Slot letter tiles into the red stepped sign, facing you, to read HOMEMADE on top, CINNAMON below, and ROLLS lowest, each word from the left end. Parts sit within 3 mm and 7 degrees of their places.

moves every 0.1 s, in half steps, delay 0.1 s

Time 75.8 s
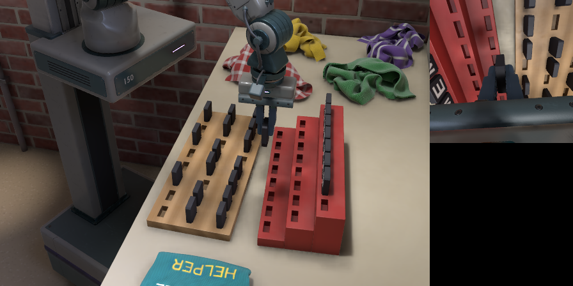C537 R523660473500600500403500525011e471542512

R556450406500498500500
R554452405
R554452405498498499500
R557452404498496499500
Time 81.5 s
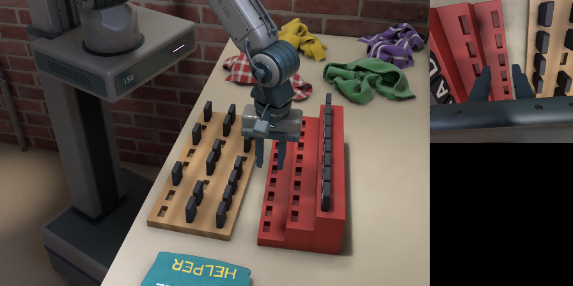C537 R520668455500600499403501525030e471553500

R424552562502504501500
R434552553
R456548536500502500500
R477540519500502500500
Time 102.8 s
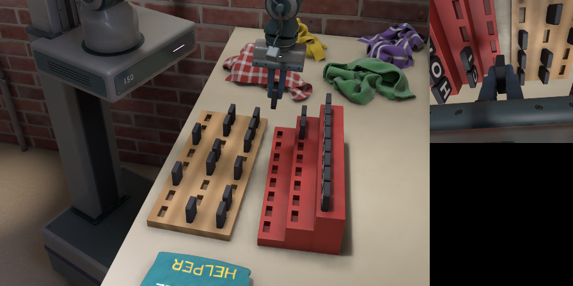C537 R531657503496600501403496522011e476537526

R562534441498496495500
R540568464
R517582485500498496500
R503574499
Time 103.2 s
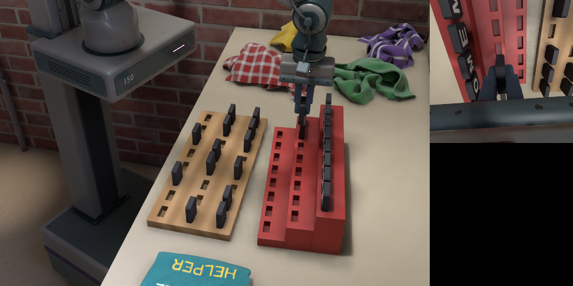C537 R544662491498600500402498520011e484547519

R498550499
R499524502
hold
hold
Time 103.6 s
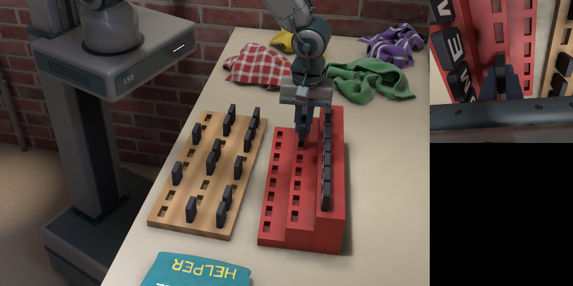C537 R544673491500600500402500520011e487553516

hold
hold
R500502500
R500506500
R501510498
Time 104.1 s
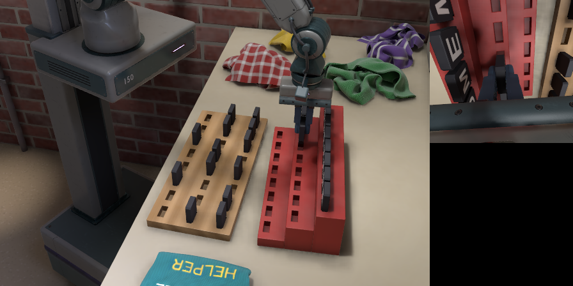C537 R544673491500600500402500520011e487553516

R501510498
R500510500
R500510500
R500512500
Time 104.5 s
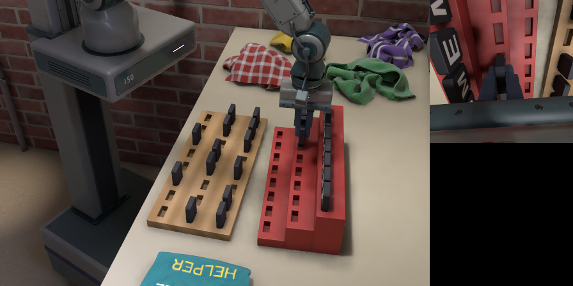C537 R544676491500600500402500520011e488554515

R500512500
R500512500
R500510500
R500510500
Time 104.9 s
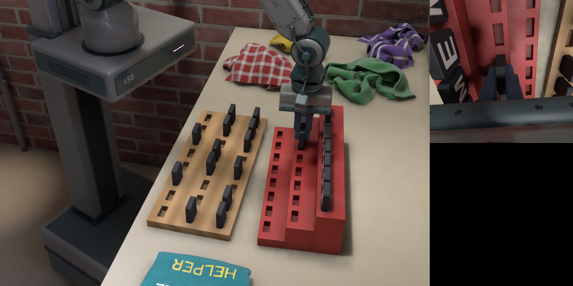C537 R544678491500600500402500520011e489555515

R500510500
R500510500
R500510500
R500508500
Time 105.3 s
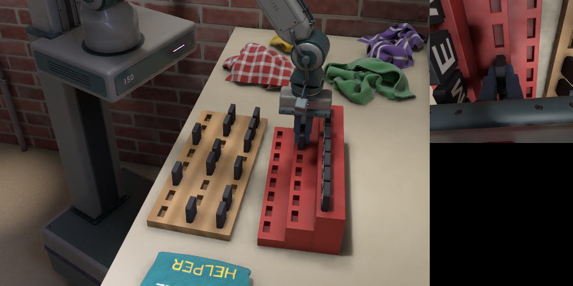C537 R544680491500600500402500520011e490557514

hold
R500502500
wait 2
R500502500500500500519
hold
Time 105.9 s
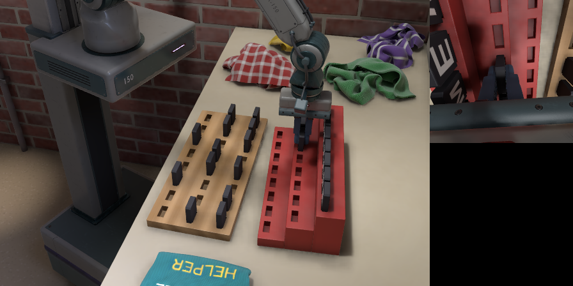C537 R544681491500600500402500520011e490557514

hold
hold
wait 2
R500486500
R498470499
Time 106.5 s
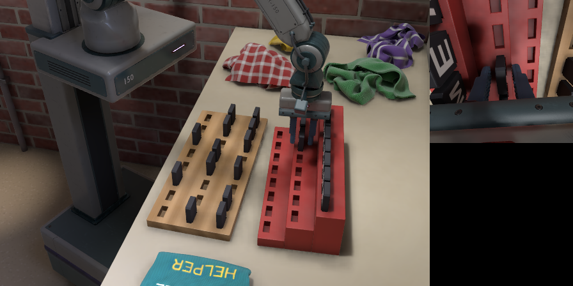C537 R544681491500600500402500520030e490557514

R493444502
R482430502e470450522
R455436506500502500500
R427458510500504500500
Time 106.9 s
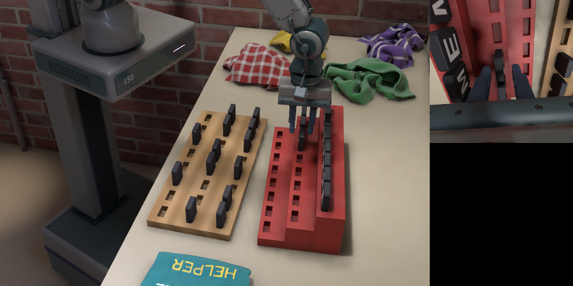C537 R543672491500600500402500520030e486551517

R405488512500506500500
R398512514500506500500
R396526513
R398528514502504501500
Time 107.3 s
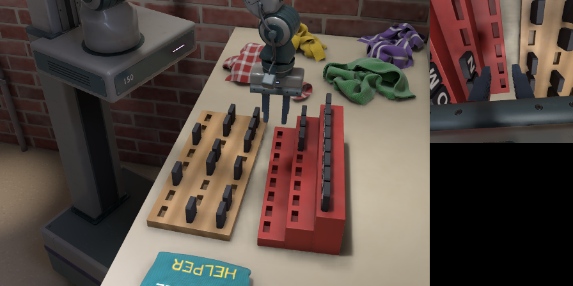C537 R526668494501600500403501523030e476541519

R398528514
R398530514499504502500
R409534512499504502500
R425540511500504500500
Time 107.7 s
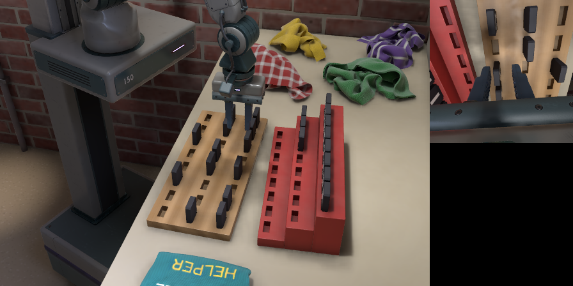C537 R505673496500600500403500525030e470537518

R453540505
R478534502
R496520500
hold
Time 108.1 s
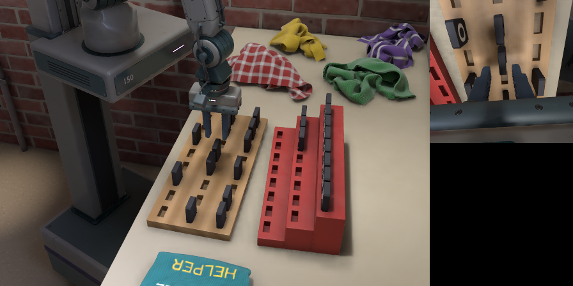C537 R495681498501600500404501527030e470540515

hold
hold
hold
R500510500
R500522500
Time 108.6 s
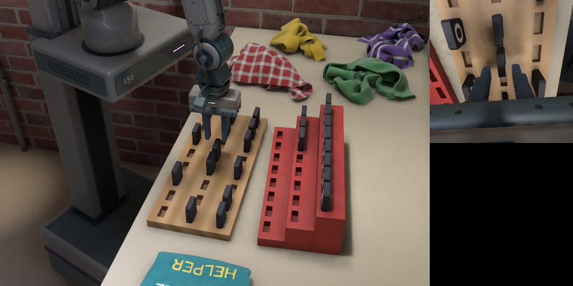C537 R495682498500600500404500527030e471540514

R500536500
R500542500
R501538498
R501530498
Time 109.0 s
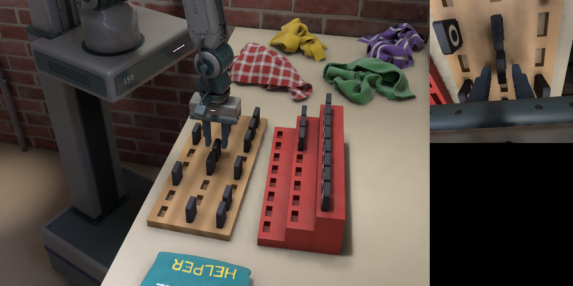C537 R495688498500600500404500527030e475545512

R500516500
R499506502
hold
hold
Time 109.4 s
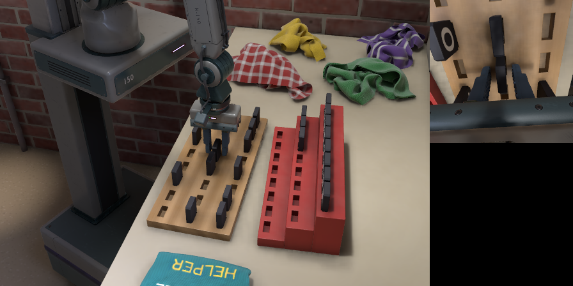C537 R495692498500600500404500527030e477548510

hold
R500500500500500500470
hold
hold
hold
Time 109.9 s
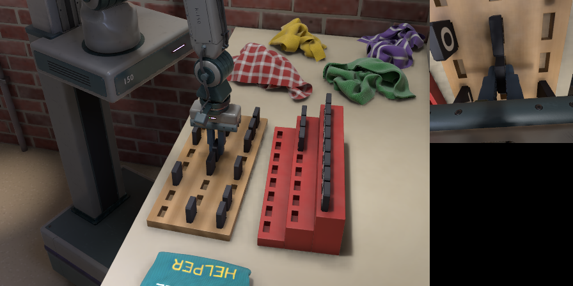C537 R495692498500600500404500527011e477548510

R500492500
R500478500
R503452499
R507426498
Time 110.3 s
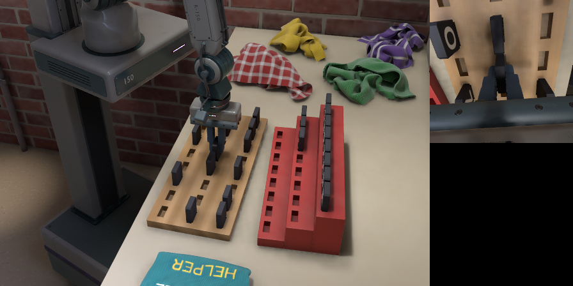C537 R495689498500600500404500527011e476547511

R523412492500498500500
R548412482e465456534
R573424473500496500500
R590440467
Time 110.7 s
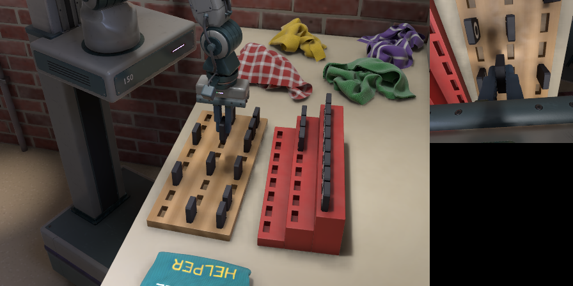C537 R501673495500600500403500526011e467537517

R596450465500496500500
R598454463
R600454464500496500500
R600454464
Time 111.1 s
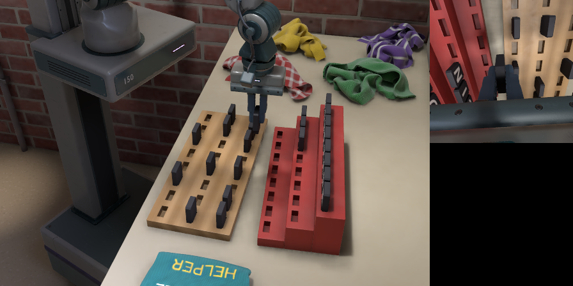C537 R520662488500600500403500524011e470537518

R598470463500496500500
R591500465500496500500
R569538473500496500500
R537572487
